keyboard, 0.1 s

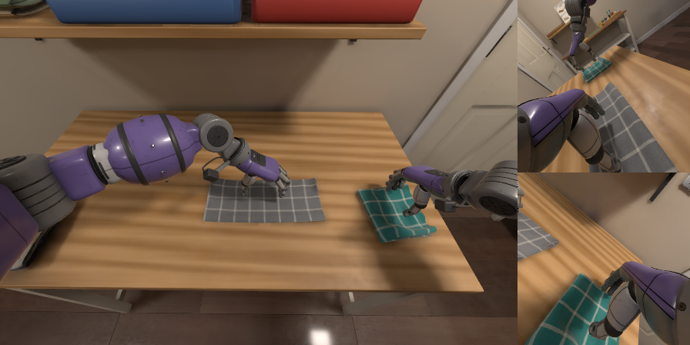R 358 466 285, 0 100 0, -13 0 99, 60, tips 15 9 124, 21 84 125, 4 84 125, -12 85 122. L 12 475 310, 1 100 0, -100 1 0, 80, tips 15 1 124, 21 -94 125, 4 -94 126, -12 -94 122. Base. Head 0 52. Camera 1318, 0 78 62, 100 0 0

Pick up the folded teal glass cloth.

R> x1
